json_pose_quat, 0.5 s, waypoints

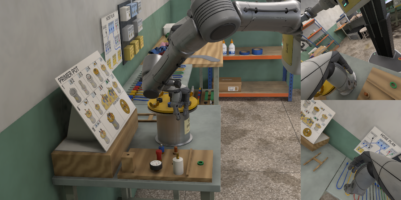R 562 -371 302, 0 0 -100, 100 1 1, 44, tips 14 20 134, 26 81 135, 7 81 136, -11 44 71. L 505 194 171, -3 -4 -100, 49 87 -5, 10, tips 15 -32 134, 16 -69 136, 7 -47 80, -11 -43 72. Base. Camera 365 1463 687, 18 -92 -34, -98 -17 -6
{"right": {"position": [0.562, -0.371, 0.302], "rotation": [0.002, 0.702, 0.712, 0.002], "gripper": 0.044, "thumb": [0.014, 0.020, 0.134], "index": [0.026, 0.081, 0.135], "middle": [0.007, 0.081, 0.136], "ring": [-0.011, 0.044, 0.071]}, "left": {"position": [0.505, 0.194, 0.171], "rotation": [0.007, -0.251, -0.968, 0.024], "gripper": 0.010, "thumb": [0.015, -0.032, 0.134], "index": [0.016, -0.069, 0.136], "middle": [0.007, -0.047, 0.080], "ring": [-0.011, -0.043, 0.072]}, "base": [0.000, 0.000, 0.000]}

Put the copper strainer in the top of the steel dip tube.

{"right": {"rotation": [0.002, 0.702, 0.712, 0.001], "gripper": 0.045, "thumb": [0.014, 0.021, 0.134]}, "left": {"position": [0.512, 0.233, 0.118], "rotation": [0.008, -0.252, -0.967, 0.029], "thumb": [0.015, -0.032, 0.135], "middle": [0.006, -0.047, 0.080]}}
